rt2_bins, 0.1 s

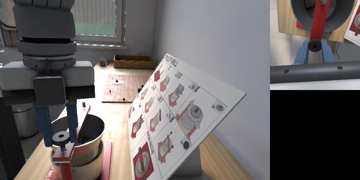R 437 -523 1031, 0 0 -100, 96 29 0, 26. Base. Camera 541 -743 1202, 7 93 -36, 100 -5 6

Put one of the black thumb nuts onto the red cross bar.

0 128 128 125 128 128 128 254 128 128 128
